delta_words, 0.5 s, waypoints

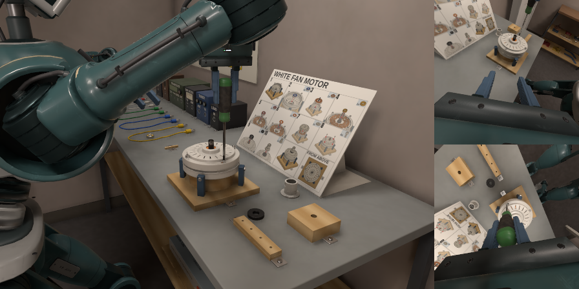R 17 172 738, 0 100 0, -98 0 -18, 29. L -208 242 977, 65 55 -52, -62 -1 -78, 48. Base. Camera 436, 0 36 93, 100 0 0

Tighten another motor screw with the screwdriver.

R left 3 down 3 cw 68 close 27 L up 1 B500500500
